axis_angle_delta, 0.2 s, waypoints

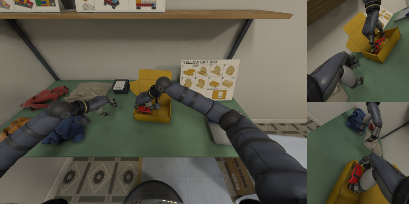R 525 57 108, 14 -2 -99, 12 99 -1, 46, tips 15 6 125, 15 88 125, 6 45 63, -10 43 56, -22 42 50. L 500 237 132, 27 -19 -94, -77 54 -34, 36, tips 15 -21 124, 21 -73 126, 4 -72 125, -12 -73 121, -28 -75 110. Base. Head 0 46. Camera 131 0 575, 70 0 -72, 0 -100 0

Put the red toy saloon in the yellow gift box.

right position: 1.3 -0.2 -2.1; gripper: 3.0; thumb: 0.0 1.1 0.0; index: 0.1 -1.2 0.0; middle: 0.0 0.0 0.0; ring: 0.0 -0.1 0.0; little: 0.1 0.0 0.0
left position: 0.0 0.0 0.0; gripper: 3.6; thumb: 0.0 0.0 0.0; index: -0.1 0.0 0.0; middle: 0.0 0.0 0.0; ring: 0.0 0.0 0.1; little: 0.0 0.0 0.0
base: 0.0 0.0 0.0
